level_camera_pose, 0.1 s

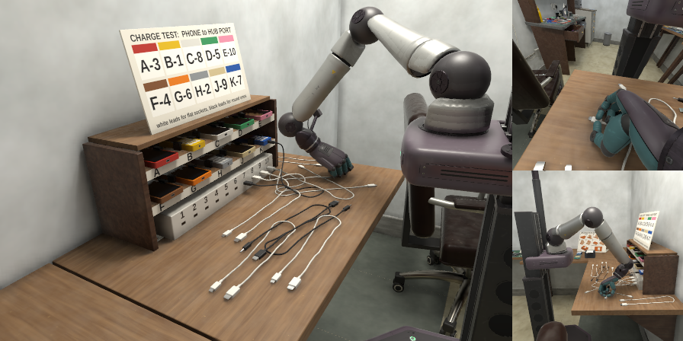R 252 477 1146, 33 87 37, 75 0 -66, 0, tips 17 37 106, 19 54 106, 6 43 69, -10 41 61, -21 40 55. Base. Camera 479, -2 37 93, 100 5 0
R563619537533587537575500434000t500500500i500500500m500500500r500500500l500500500 B500500500

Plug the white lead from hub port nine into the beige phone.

Rt500501500i499499500
